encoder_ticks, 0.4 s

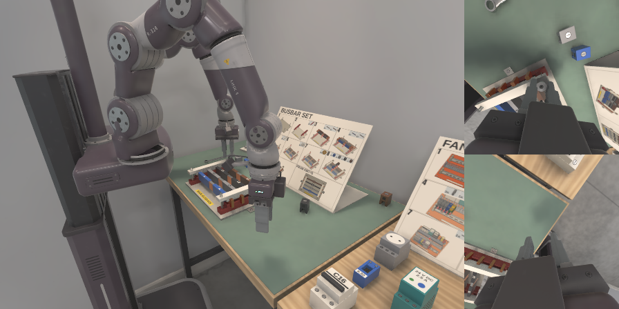R joints 45 15 39 102 0 23 -5, 294 -422 988, 0 0 -100, -64 -77 0, 36. L joints -16 35 20 108 1 18 78, 400 88 953, 0 0 -100, 89 -46 0, 20. Torso joints 807. Base. Camera 60 -855 1361, 33 87 -38, 93 -37 -6
2560,2224,2493,3213,2050,2311,1988,36,1864,2442,2274,3278,2058,2247,2937,20,807,0,0,2048

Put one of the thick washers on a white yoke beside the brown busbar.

2561,2224,2493,3214,2050,2311,1988,36,1864,2453,2278,3272,2058,2238,2936,0,807,0,0,2048
